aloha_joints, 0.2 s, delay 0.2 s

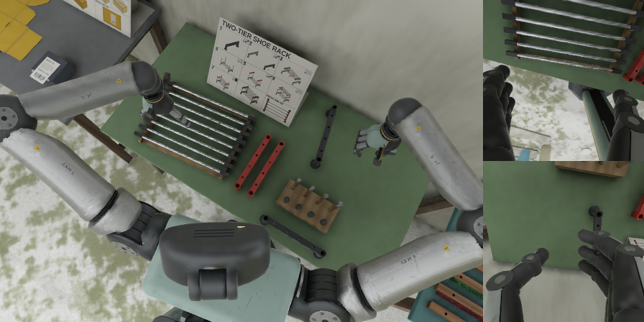R joints 135 38 -136 99 -70 31 52, 543 -299 304, -2 -1 -100, -1 100 -1, 37, tips 0 -28 145, 23 27 147, 0 27 147, -23 27 147. L joints -21 129 23 122 -66 28 -126, 430 362 301, -1 0 -100, 0 -100 0, 126, tips 0 76 145, 23 -74 147, 0 -74 147, -23 -74 147. Torso joints 754. Base. Camera 104 -32 1260, 27 11 -96, 34 -94 -1
[-0.374, 2.259, 0.398, 2.135, -1.152, 0.487, -2.205, 1.00, 0.000, 0.076, 0.145, 0.023, -0.074, 0.147, 0.000, -0.074, 0.147, -0.023, -0.074, 0.147, 2.352, 0.665, -2.382, 1.732, -1.228, 0.542, 0.902, 0.30, 0.000, -0.028, 0.145, 0.023, 0.027, 0.147, 0.000, 0.027, 0.147, -0.023, 0.027, 0.147, 0.754, 0.000, 0.000, 0.000]

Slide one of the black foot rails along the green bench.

[-0.370, 2.257, 0.398, 2.137, -1.154, 0.489, -2.205, 1.00, 0.000, 0.076, 0.145, 0.023, -0.074, 0.147, 0.000, -0.074, 0.147, -0.023, -0.074, 0.147, 2.058, 0.552, -2.247, 1.543, -1.185, 0.421, 0.924, 0.30, 0.000, -0.028, 0.145, 0.023, 0.028, 0.147, 0.000, 0.028, 0.147, -0.023, 0.028, 0.147, 0.753, 0.000, 0.000, 0.000]
